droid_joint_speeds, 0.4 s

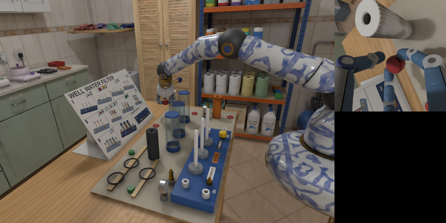R joints 10 64 -12 55 -28 40 -110, 722 -301 897, 26 -55 -79, -35 71 -61, 26, tips 0 -18 144, 21 9 146, -20 9 146. Torso joints 541. Base. Camera 304 675 1308, 35 -84 -41, -93 -37 -4

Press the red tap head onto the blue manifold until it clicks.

[-0.01, -0.39, 0.08, 0.01, 0.03, 0.37, -0.19, 0.92, 0.000, 0.000, 0.000, 0.000, 0.000, 0.000, 0.000, 0.000, 0.000, 0.000, 0.000, 0.000, 0.000]
